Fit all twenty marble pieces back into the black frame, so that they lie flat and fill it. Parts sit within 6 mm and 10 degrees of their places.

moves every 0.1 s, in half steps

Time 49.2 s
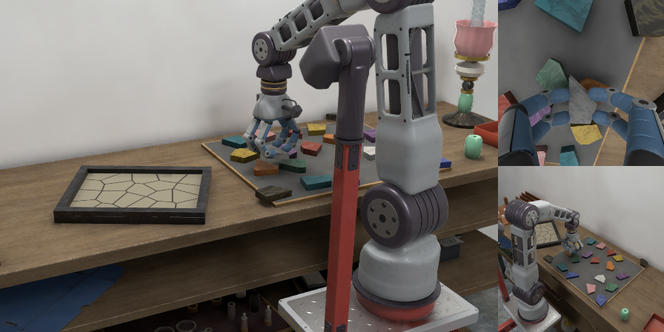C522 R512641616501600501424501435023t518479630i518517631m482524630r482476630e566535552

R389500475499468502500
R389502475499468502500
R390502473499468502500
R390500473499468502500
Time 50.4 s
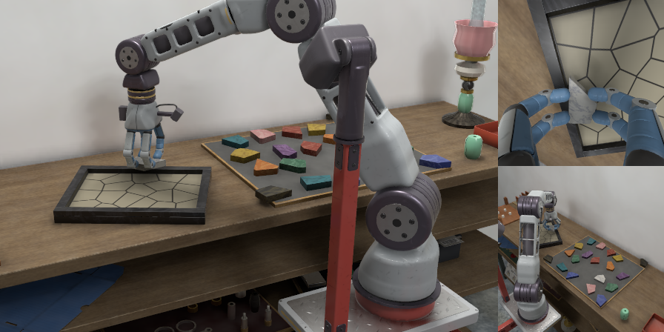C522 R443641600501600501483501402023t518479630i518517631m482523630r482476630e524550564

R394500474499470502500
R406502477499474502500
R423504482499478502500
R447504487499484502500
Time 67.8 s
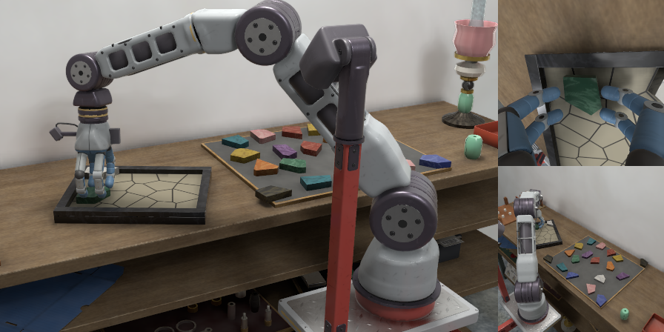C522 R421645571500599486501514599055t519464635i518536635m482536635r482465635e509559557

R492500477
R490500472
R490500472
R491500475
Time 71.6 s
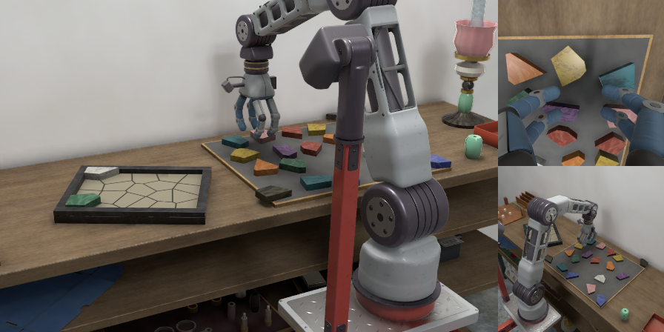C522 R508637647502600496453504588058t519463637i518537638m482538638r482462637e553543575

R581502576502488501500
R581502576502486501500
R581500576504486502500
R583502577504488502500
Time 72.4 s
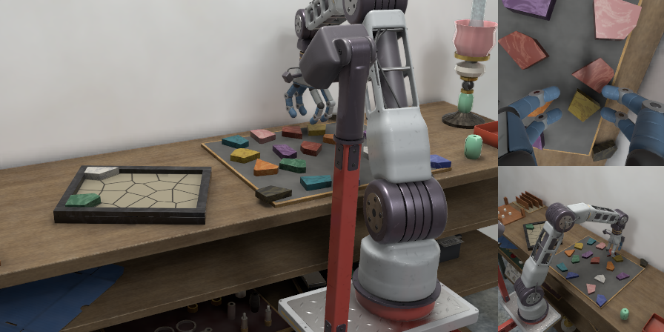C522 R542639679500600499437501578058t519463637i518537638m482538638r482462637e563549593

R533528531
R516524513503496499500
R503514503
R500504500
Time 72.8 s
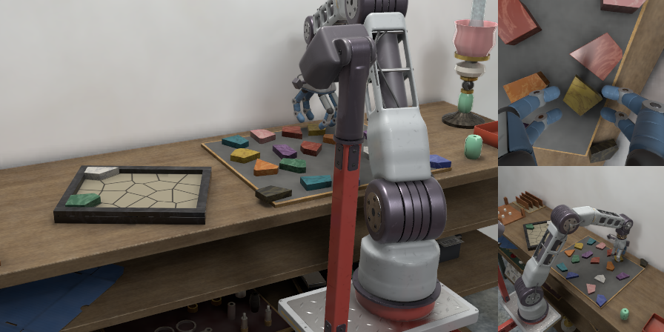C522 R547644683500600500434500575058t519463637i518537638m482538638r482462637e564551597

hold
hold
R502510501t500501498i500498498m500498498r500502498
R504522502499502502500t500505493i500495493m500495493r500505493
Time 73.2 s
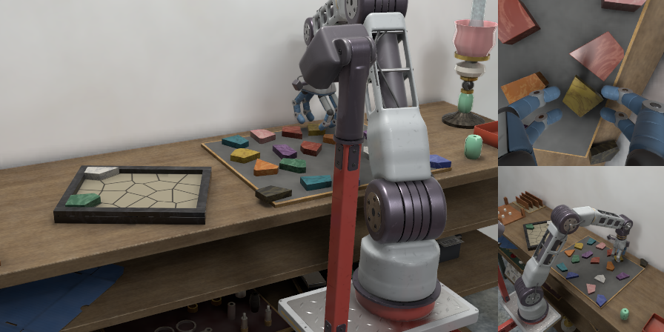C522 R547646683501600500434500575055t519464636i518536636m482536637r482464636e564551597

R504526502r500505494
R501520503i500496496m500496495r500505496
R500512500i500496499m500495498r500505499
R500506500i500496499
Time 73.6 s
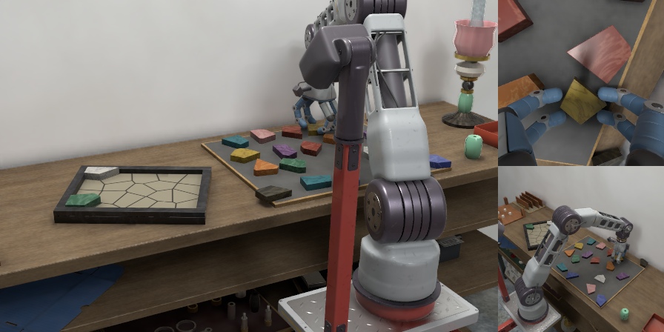C522 R548649683500600500435500576046t519468630i518530631m482530630r482471631e564552599

Rt500502500i500495500m500495500r500505500
Rt499503500i500495500m500495500r500505500
Rt499504500i500495500m500495500r500505500
Rt500505500i500495500m500495500r500502500
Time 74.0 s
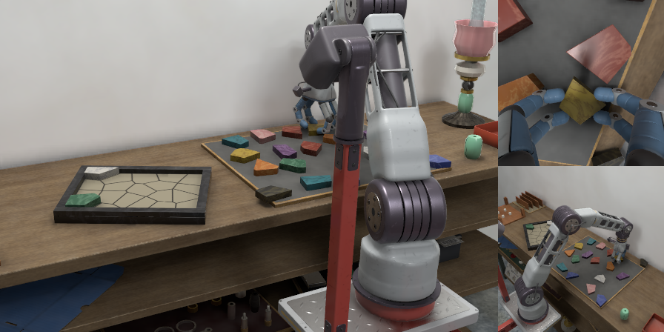C522 R547649684500600500435500576038t518472631i518525631m482525631r482475631e564552599

Rt500505500i500500499m500501500r500500499
Rt500502499i500496498m500496498r500505498
Rt500505497i500490495m500490495r500511495
Rt500508496i500485493m500485493r500514494
Rt500508497i500486494m500485494
hold
Ri500485494
R500496500
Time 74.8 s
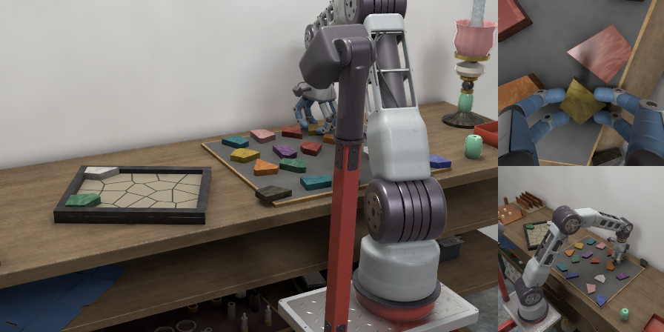C522 R547649684500600500435500576037t518472631i518525631m482525631r482475630e564552599

R500490500t500509496m500485493r500515494
R498474499
R492462493i500485493m500484493
R469460475i500484493r500516493
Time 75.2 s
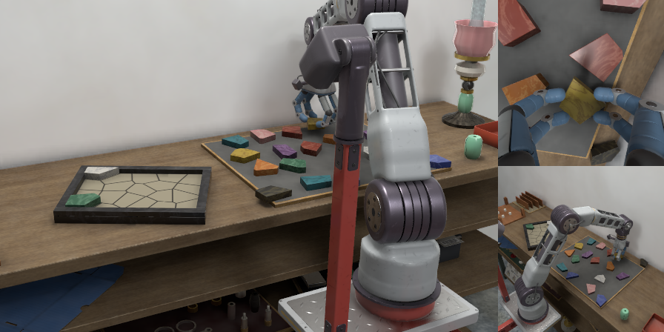C522 R546644682500600500435500576037t518472631i518525631m482525631r482475631e564551597

R444468458
R426478442
R419488435
R414494431
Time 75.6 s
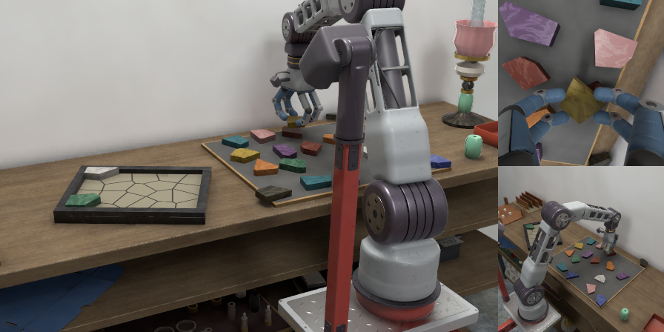C522 R530640670500600501435499576037t518472631i518525631m482525631r482475631e560547588

R414498431
R414498431
R414500431
R414498431
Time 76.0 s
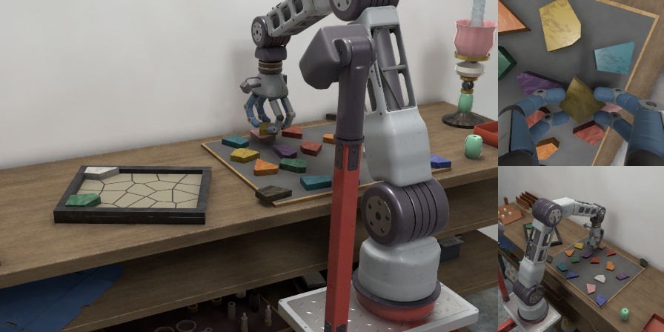C522 R514640657500600501435499576037t518472631i518525631m482525631r482475631e555544579

R414498431
R414498431
R414500431
R414500431500498500500
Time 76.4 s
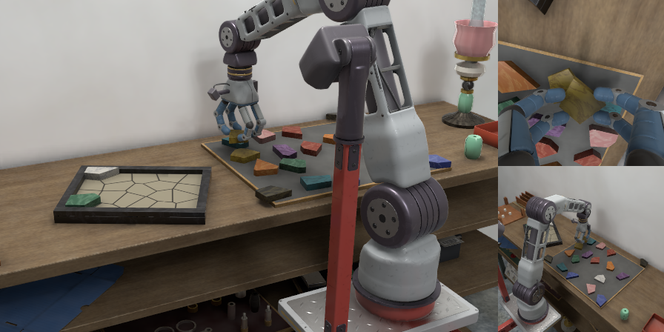C522 R493640640500600501435499576037t518472631i518525631m482525631r482475631e549543573

R414500431
R414500431
R413500432
R414498431
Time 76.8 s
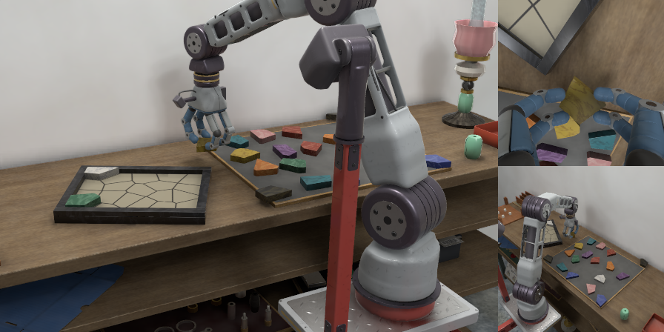C522 R474640625500600501434499575037t518472631i518525631m482525631r482475631e542544569

R414500431
R414500431
R414500431
R414500431t500510495
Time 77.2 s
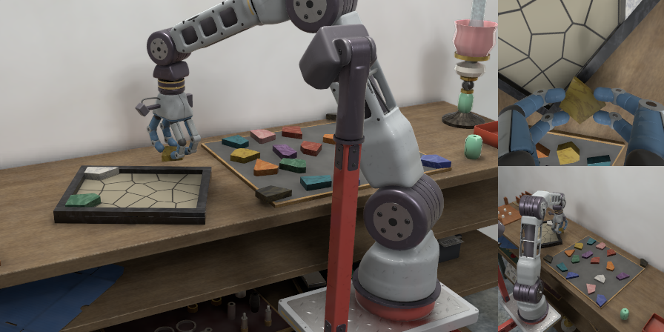C522 R456639610500600501434499575037t518472631i518525631m482525631r482475631e533546566

R414500431
R416500431
R416500431
R414502431498500499500
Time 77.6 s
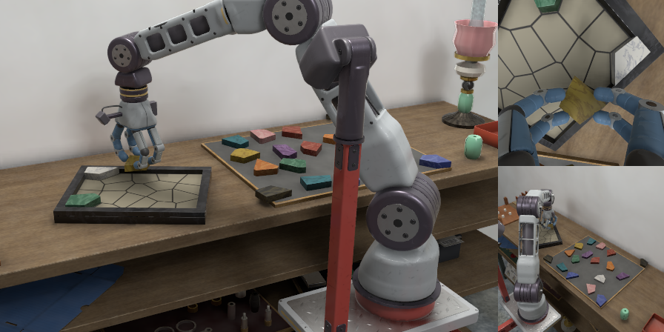C522 R437639595500600501434499575037t519472631i518525631m482525631r482475631e522551562

R416502431
R427504440
R442508453
R461512469
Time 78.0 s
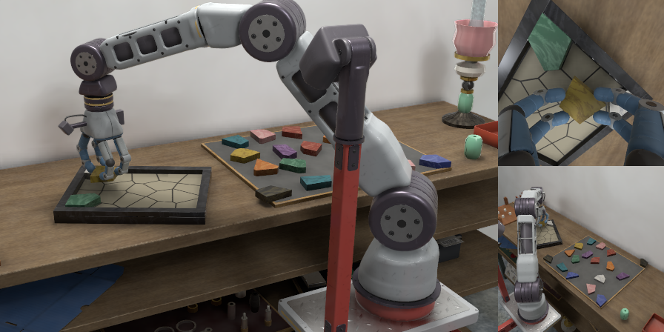C522 R423640584500600501434500575037t519472631i518525631m482525631r482475631e511558559

R477512482
R490506492
hold
R502500501
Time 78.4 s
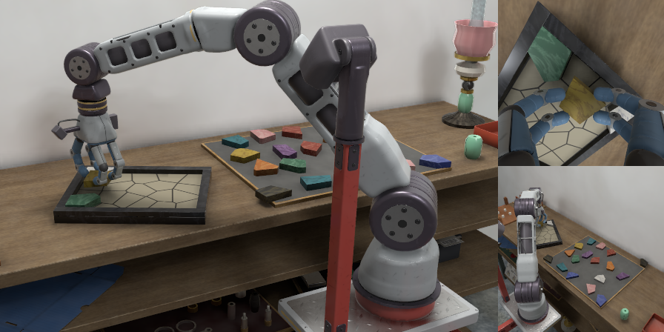C522 R420642582500600500434500575037t519472631i518525631m482525631r482475631e508560558

hold
hold
R498506504502498501500
R500514506502496501500i501484493r501515494
R500518504
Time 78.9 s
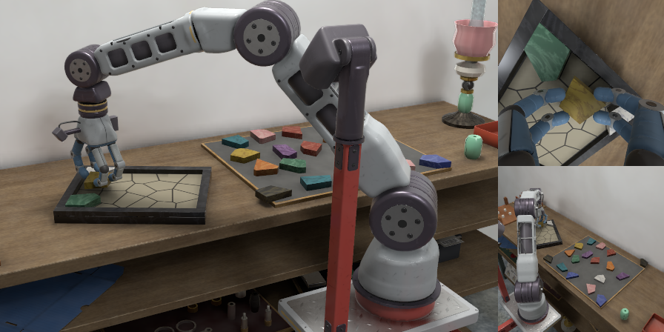C522 R420643582500600501434499575037t519472631i518525631m482525631r482475631e508560558

R499518502
R500516500
R500514500
hold
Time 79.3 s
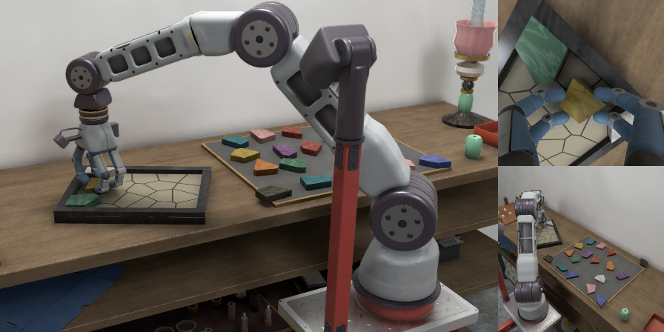C522 R420647583500600501433499574037t519472631i518525631m482525631r482475631e507561559

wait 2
R500502500t500505497i500492497m500492497r500508497
Rt500500501i500499500m500499500r500501500
Rt500499500i500501500m500501500r500499500
hold
Rt500498500i500502500m500502500r500498500
Rt500498500i500502500m500502500
Rt500495500i500506500m500506500r500494500
Rt500497500i500506500m500506500
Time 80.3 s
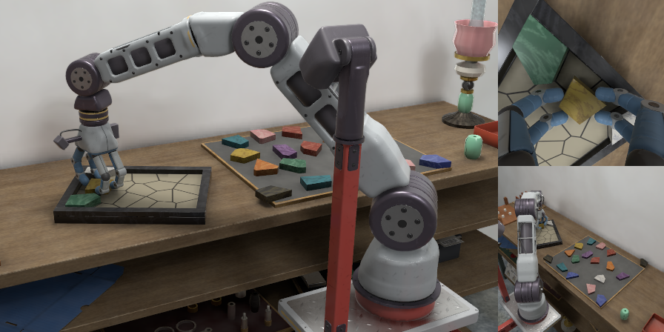C522 R420648583500600501433499574043t519469631i518528631m482528631r482472631e507561559

Rt500499500i500504500m500504500
hold
hold
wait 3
R500498500494500498500
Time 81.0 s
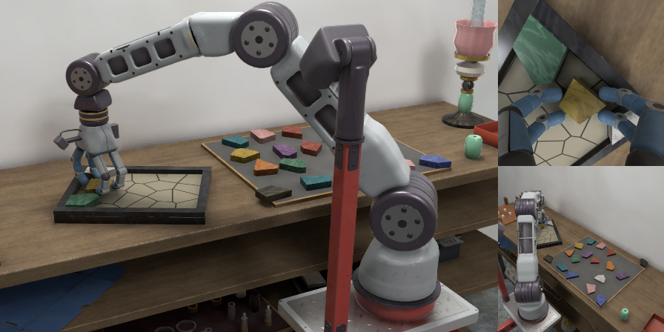C522 R420648583500600501433499574048t519468631i518532631m482532631r482468631e507561559

R500496500489500491500
R499496502486504488500
R500496500484514487500
R500496504487524488500
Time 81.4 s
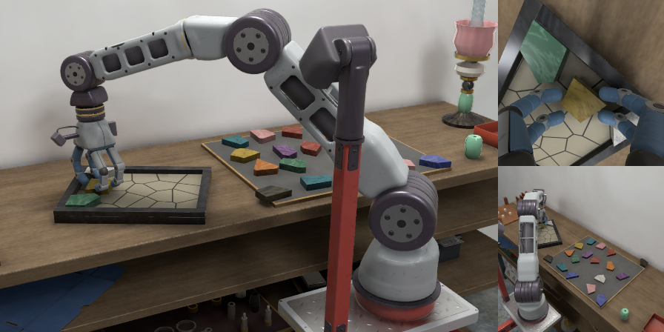C522 R420647582506600493435509576048t519468631i518532631m482532631r482468631e504565562

R497500512493532495500
R498502514496538498500
R501502513498540499500
R504504510501540498500m500503501
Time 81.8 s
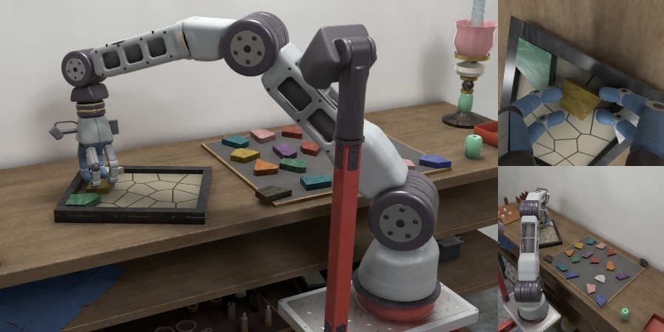C522 R420646584507599486456515588048t519468631i518532631m482529630r482468631e503566564

R507504503500540500500m500504502
R508504497498540499500m500505502
R507504492498540499500
R508504490500538500500m500503501
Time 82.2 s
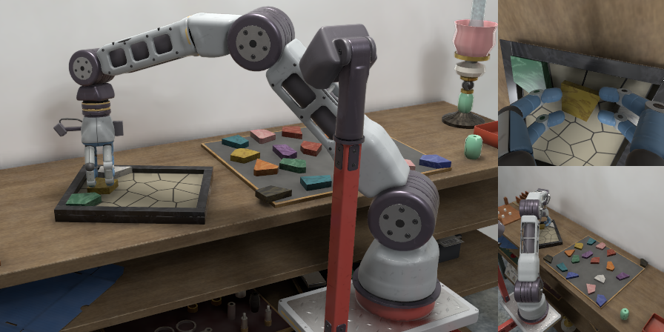C522 R421646584503599485483515597048t519468631i518532631m482532630r482468631e506563564

R508504490500538500500
R506502491498540499500m500501501
R503502493498540499500m500500501
R499502491500530500500
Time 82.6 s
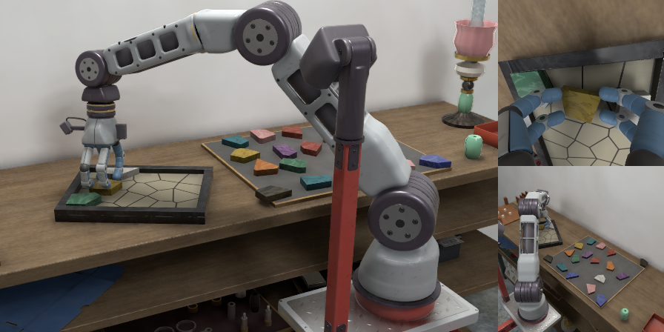C522 R422646582498599485515515598048t519468631i518532631m482534631r482468631e509560563

R493502484500514500500m500499500
R485502479m500498500
R480502475
R480502475m500498500
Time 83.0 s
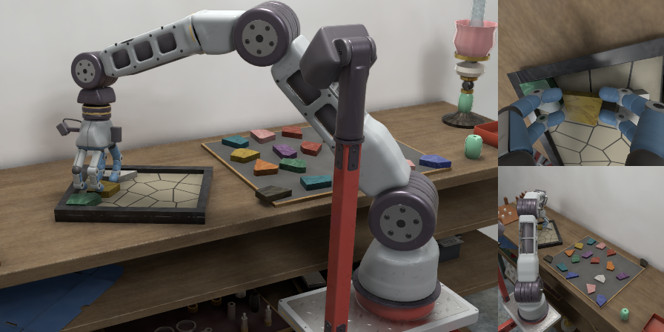C522 R420646578497599485522515597048t519468631i518532631m482534631r482468631e508561561

R483502478m500498499
R486502486m500497499
R491502490m500495499
Rm500494499
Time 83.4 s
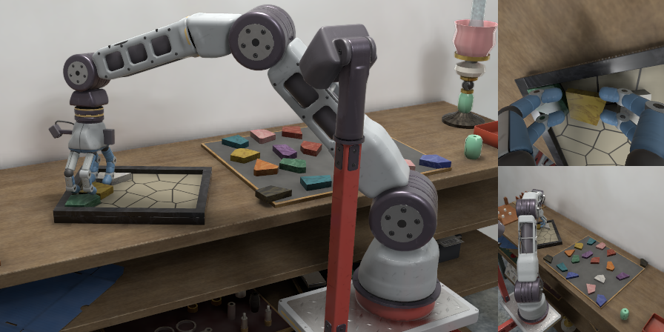C522 R417646575497599485521515597048t519468631i518532631m482535631r482468631e506562560

Rm500494499
R499502497m500494499
Rm500494499
hold
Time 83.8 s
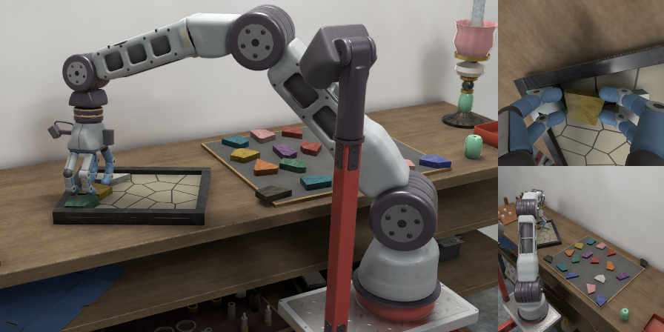C522 R417646575497599485521515597048t519468631i518532631m482533631r482468631e506562560

hold
Rm500495499
hold
Rt500502500i500498500m500498500r500502500
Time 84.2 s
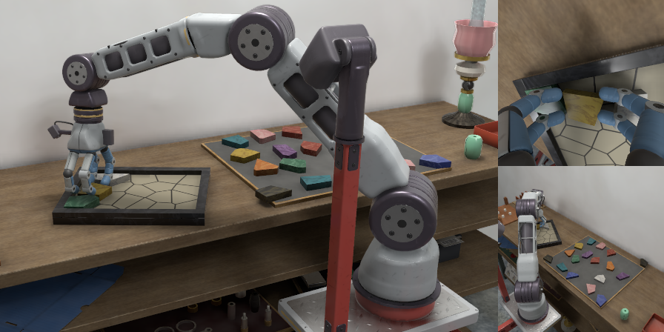C522 R417646575497599485521515597048t519468631i518532631m482531631r482468631e506562560

R500498500m500497499r500502499
R501492503t500503500i500494498m500494498r500506498
R501480503499502502500
R499472502499506502500t499500500i500501500m500500501r500499501
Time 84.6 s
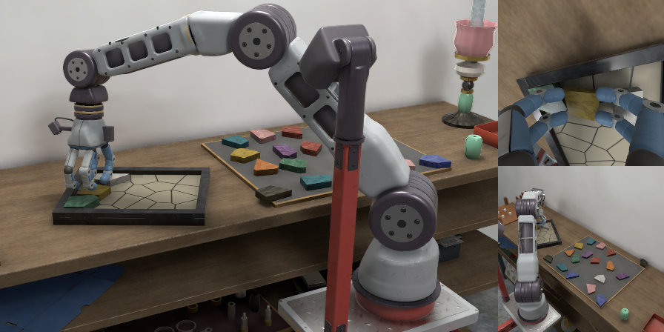C522 R417644575497599485522515596040t519471631i518527629m482527629r482473629e506562560

R502480501500514500500t500499500i500503501r500497501
R504492502500524500500m500503501
R504498502500530500500
R504500502498534499500
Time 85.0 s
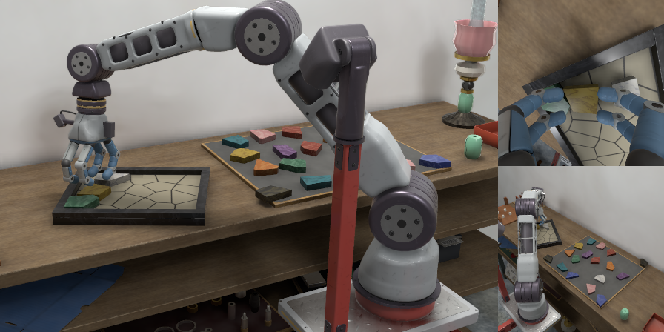C522 R417641575494599486539516591044t519470631i518530630m482530631r482470630e509560560

R506502502498534499500
R506498502500534500500
R504498500500536500500
R504500500500536500500
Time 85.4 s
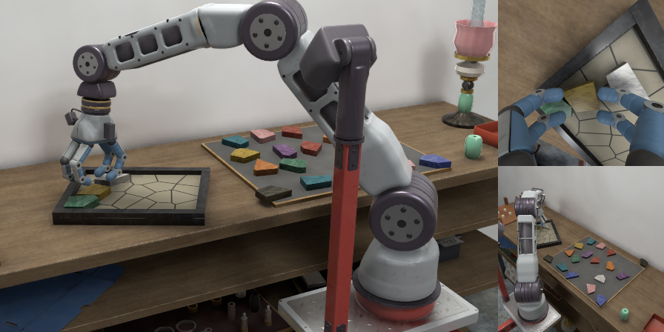C522 R418641576490599487559516579044t519470631i518530630m482530630r482470630e511557559

R504500502500534500500
R506500502500534500500
R504500500502534501500
R504502500500534500500
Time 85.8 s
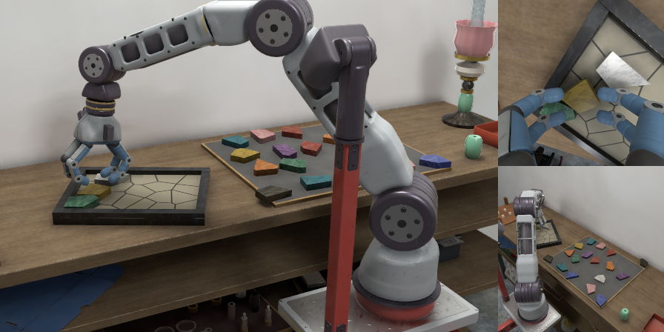C522 R419641576487599491579516559044t519470631i518530630m482530630r482470630e514555558

R504500500499534502500
R506502500500534500500
R503500499500530500500
R500504500500524500500
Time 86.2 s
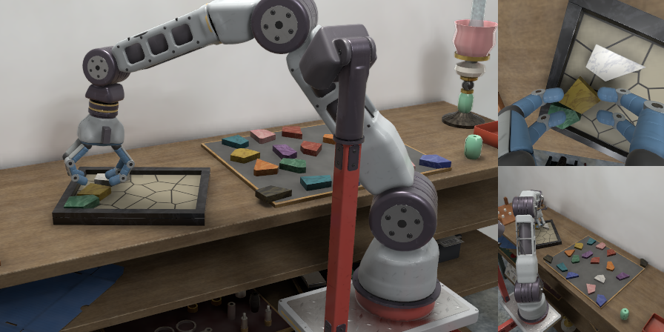C522 R420642576484598493591517538044t519470631i518530630m482530630r482470630e516554557

R500502500502516501500
R500502500500510500500
hold
hold
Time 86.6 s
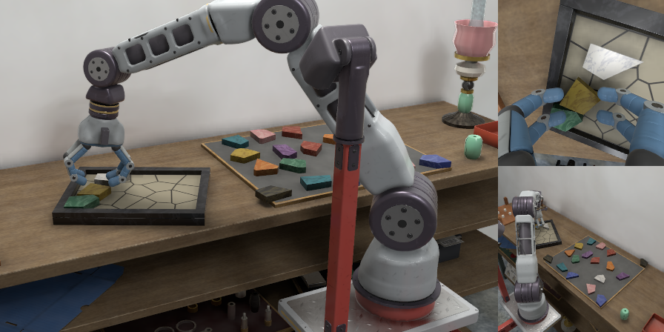C522 R420642576484598494593517532044t519470631i518530630m482530630r482470630e516553556

hold
R497506497502494501500
R496514494502488501500
R496518494502490501500
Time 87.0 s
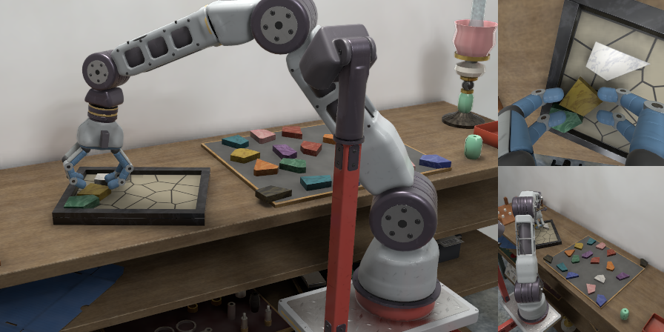C522 R419644575483598495591517537044t519470631i518530630m482530630r482470630e516554556

R497516497
R493512497500494500500
R488506497500486500500
R483502495500476500500
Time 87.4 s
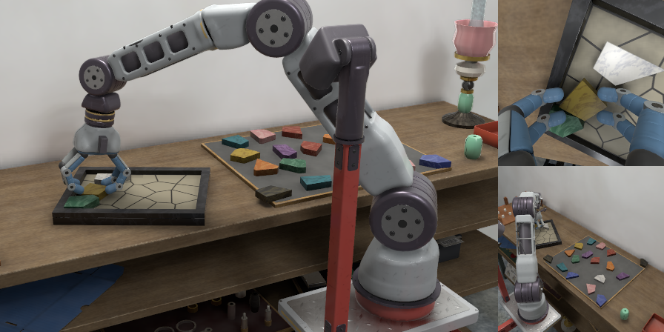C522 R418646574484598494588517544044t519470631i518530630m482530630r482470630e514555556

R480500496499470502500
R482502497499472502500
R486498498500478500500
R490500498500486500500
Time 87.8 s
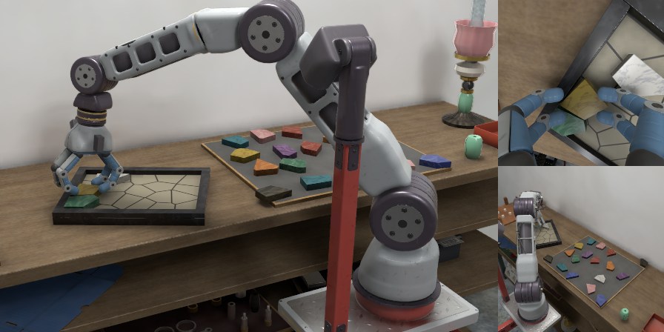C522 R414646574485598491578517560044t519470631i518530630m482530630r482470630e510558557

R494500498500494500500
R498500499500498500500
hold
hold
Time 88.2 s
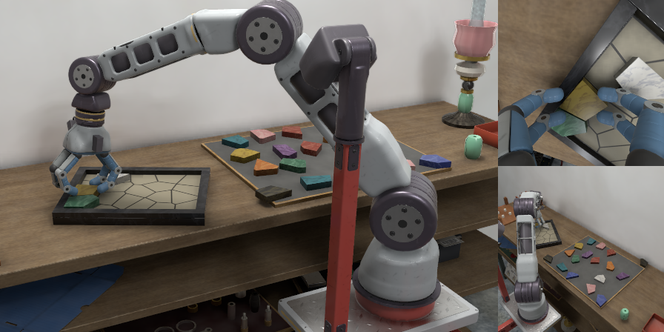C522 R413646574485598490577517561044t519470631i518530630m482530630r482470630e509559558

hold
R502496501
R504490502
R505480504
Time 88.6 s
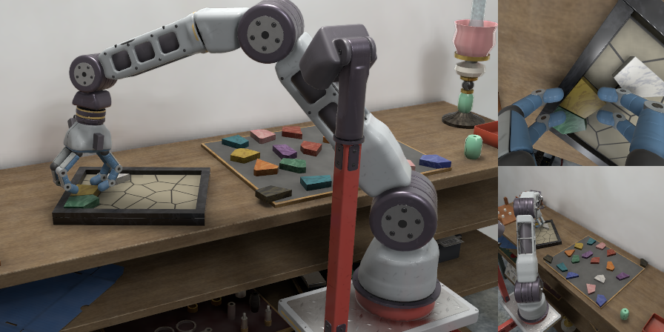C522 R414645574485598490577517561044t519470631i518530630m482530630r482470630e510558558

R504476506
R507484509
R508496512499500497500
R507500509
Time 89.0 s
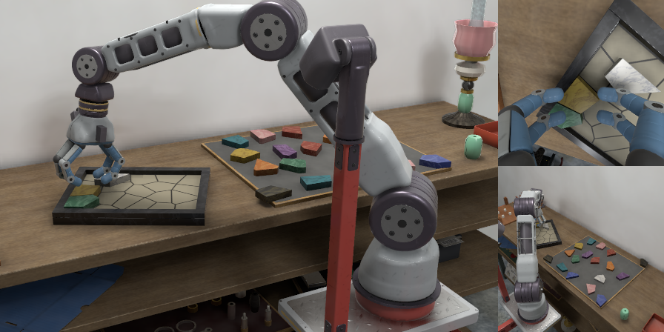C522 R416642576486599490577517561044t519470631i518530630m482530630r482470630e511557558

hold
hold
hold
R497508497
R495516496499500502500
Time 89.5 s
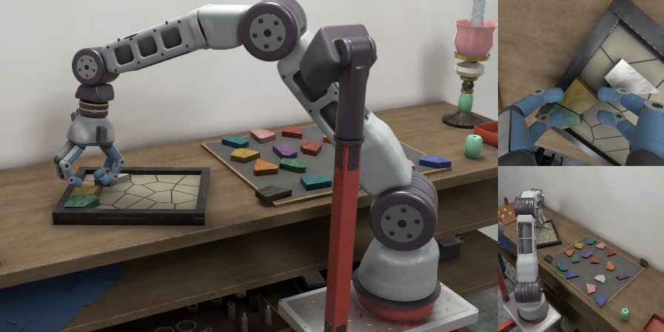C522 R415643576486599490577517561044t519470631i518530630m482530630r482470630e511558558

R497520497
R499516497
R493510495
R489504491
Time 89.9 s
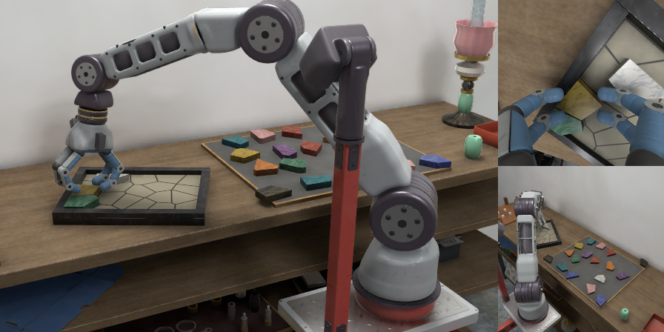C522 R415646575485598490577518561044t519470631i518530630m482530630r482470630e510558558

R490502492
R495502496
R498502499
Ri500499500
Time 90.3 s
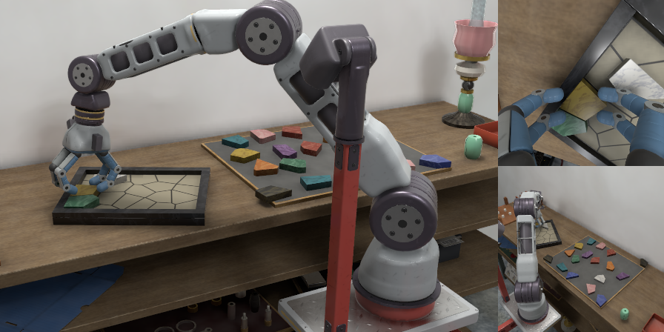C522 R413646574486598490577517561045t519470631i518531630m482530630r482470630e509559558

hold
Ri500499501
Rt500499500i500501501m500501500r500499500
R502498501t500495504i500505505m500505504r500495504
R503492503t500492509i500510510m500508509r500492509
R503476503t500492511i500513514m500510512r500491512
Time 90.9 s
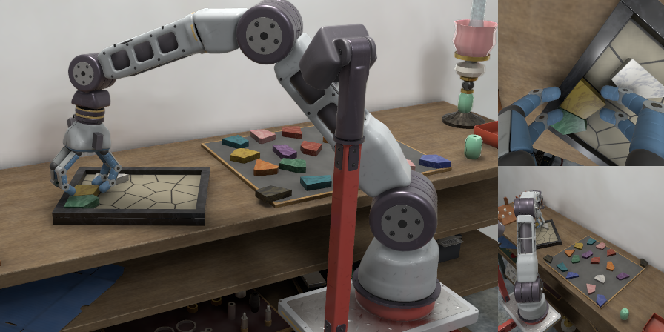C522 R414644574486598490577518561059t519463638i518538638m482537637r482463637e509559558

R504462506r500494509
R521462522500496500500t500496504i500501503r500497504
R540472544501490498500t500498501i500497499
R559482563503486497500t500497501
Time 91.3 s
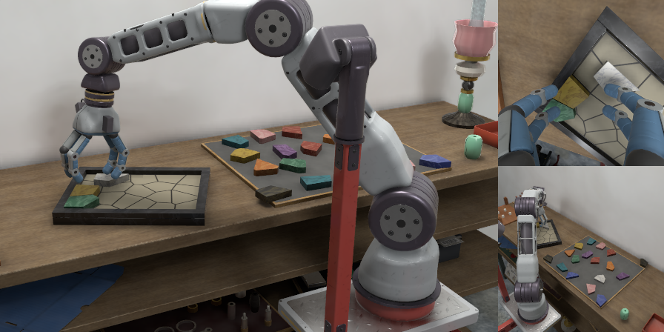C522 R418638579486599490575517564068t519459644i518542644m482542643r482458643e514556559

R571492576504484495500t500500499
R575496582504482495500
R576500583504482495500t500501500
R577500581503484497500
